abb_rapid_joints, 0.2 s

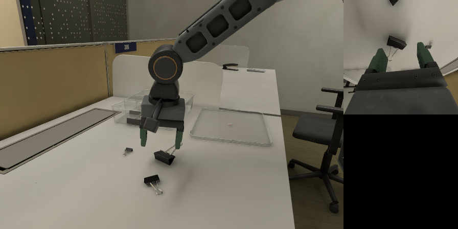R joints -12 45 83 -9 46 87, 603 96 64, 12 -9 -99, 93 36 8, 72. Torso joints 421. Camera 388 571 312, 35 -88 -33, -93 -37 1
MoveAbsJ [-12.2,45.0,83.5,-9.0,46.4,87.2], vmax, fine, tool0;
g_MoveTo 71.5;
Set_torso [421.1];

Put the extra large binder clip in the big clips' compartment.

MoveAbsJ [-14.2,48.7,77.3,-14.7,54.0,99.5], vmax, fine, tool0;
